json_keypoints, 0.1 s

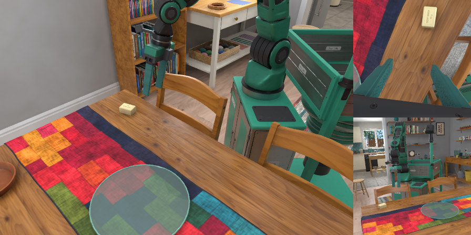R 703 117 159, 21 8 -97, -45 -88 -17, 80. Camera 622 969 649, -1 -81 -59, -100 1 0
{"arm": {"points": [677.7, 108.1, 275.7, 725.0, 161.3, 167.0, 680.5, 73.6, 150.5]}}

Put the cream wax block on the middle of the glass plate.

{"arm": {"points": [704.1, 95.1, 238.5, 763.4, 133.4, 129.4, 721.0, 43.6, 120.5]}}
